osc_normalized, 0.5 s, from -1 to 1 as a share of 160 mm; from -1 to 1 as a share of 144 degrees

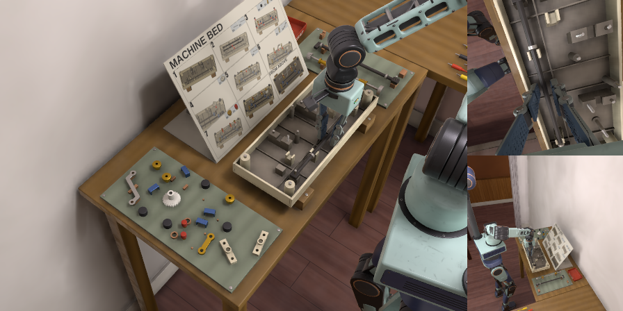R 292 -202 70, 0 -2 -100, 97 -25 1, 23. Base. Camera 160 663 1093, 25 -56 -79, -92 -40 -1

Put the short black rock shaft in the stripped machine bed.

[0.008, -0.191, 0.198, 0.000, 0.000, 0.072, 0.67, 0.000, 0.000, 0.000]
